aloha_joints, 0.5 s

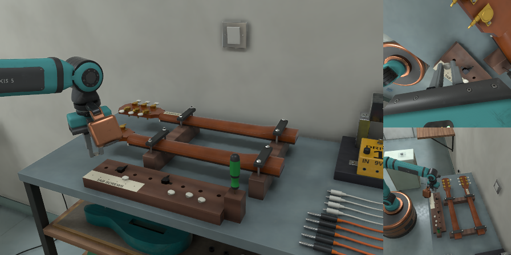R joints 23 1 100 0 79 104, 614 -236 88, 0 0 -100, 79 -61 -1, 18. Base. Camera -72 -845 555, 83 37 -42, 39 -92 -4
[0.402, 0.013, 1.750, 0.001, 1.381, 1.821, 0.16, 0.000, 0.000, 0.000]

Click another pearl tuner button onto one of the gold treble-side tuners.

[0.361, 0.022, 1.720, -0.002, 1.404, 1.449, 0.11, 0.000, 0.000, 0.000]
